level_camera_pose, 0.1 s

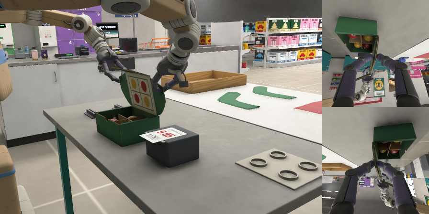R -2 176 938, -30 71 64, -91 0 -42, 1, tips 0 -8 147, 0 10 148. L -166 176 1172, 49 71 -50, 71 0 70, 7, tips 0 11 146, 0 -13 146. Base. Camera 358, -1 24 97, 100 3 0
R499544484470571564409500458001t500500500i500500500 L459544543549571450571500570007t500500500i500500500 B500500500

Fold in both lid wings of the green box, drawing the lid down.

R499544484470571564409500458000t500505497i500490495 L459544543549571450571500570000t500496500i500505500
